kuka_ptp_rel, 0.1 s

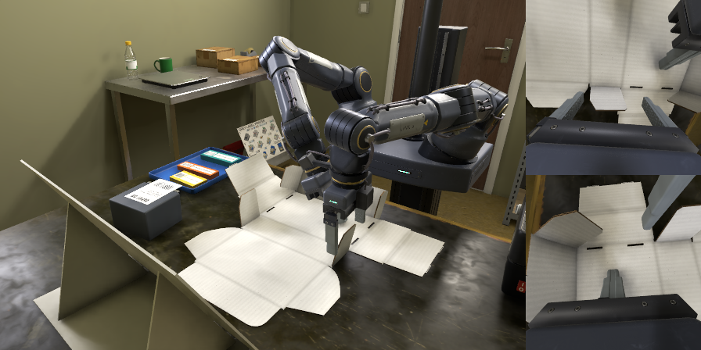R joints 5 65 35 75 -27 46 -61, 557 56 18, -1 53 -85, 100 3 0, 0. L joints -2 79 45 18 -61 99 -73, 668 128 63, -12 -1 -99, -99 -2 12, 108. Torso joints 539. Base. Camera 1314 444 515, -70 -58 -42, -63 77 -1

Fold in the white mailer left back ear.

L: PTP_REL {A1 1.48, A2 -1.42, A3 0.23, A4 4.18, A5 0.34, A6 -1.06, A7 1.88}
